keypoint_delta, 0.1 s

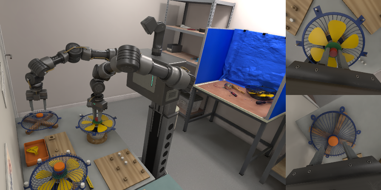R -588 652 1047, -1 100 0, 91 1 41, 59. L -201 623 954, 0 100 0, -88 0 48, 25. Base. Camera 768, 5 42 91, 99 -11 0

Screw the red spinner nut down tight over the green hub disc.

R499501500 L499501499528500495470500504 B500500500
